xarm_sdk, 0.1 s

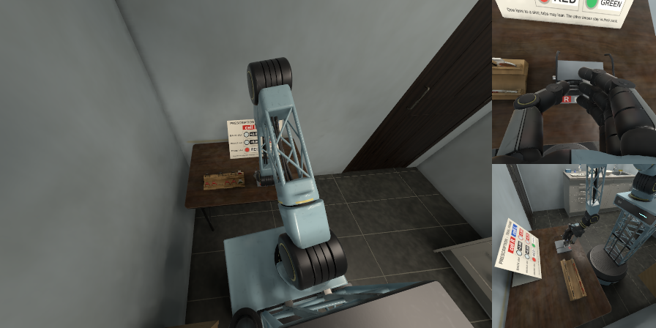R 603 -64 112, 59 -17 -79, -16 -98 9, 15, tips 0 -20 175, 30 16 178, 0 18 178, -30 17 177. Camera 14 188 1022, 61 -13 -79, -21 -98 0
arm.set_servo_cartesian([602.9, -63.9, 112.2, 173.8, -37.6, -5.6])
arm.set_gripper_position(85)
arm.move_thumb(0.0, -20.2, 175.3)
arm.move_index(30.3, 15.8, 177.7)
arm.move_middle(0.0, 18.3, 178.0)
arm.move_ring(-30.3, 16.7, 177.4)

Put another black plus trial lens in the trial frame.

arm.set_servo_cartesian([603.2, -64.1, 111.6, 173.8, -37.6, -5.6])
arm.set_gripper_position(4)
arm.move_thumb(0.0, -17.8, 174.5)
arm.move_middle(0.0, 14.0, 176.6)
arm.move_ring(-30.3, 16.9, 177.6)
